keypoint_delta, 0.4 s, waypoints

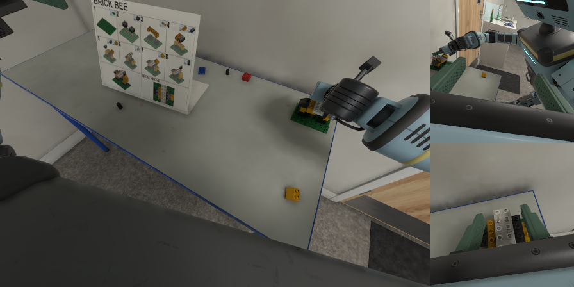R 364 348 407, 42 55 73, 87 0 -50, 58. L -251 81 241, 92 7 -39, -39 0 -92, 110. Base. Camera 451, 0 84 54, 100 0 0

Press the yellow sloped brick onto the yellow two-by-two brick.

R512481477442500500457502538 L500500500 B500500500
